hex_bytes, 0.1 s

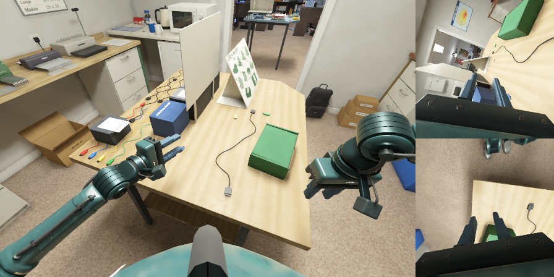R 269 389 221, -1 99 11, -100 -1 1, 36. L -97 385 390, 60 16 78, 3 97 -22, 35. Base. Head 0 43. Camera 562, 0 68 73, 100 0 0

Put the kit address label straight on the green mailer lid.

800800800800800800ACB6BB7FC7C581A6CB79FAF2800800800800800
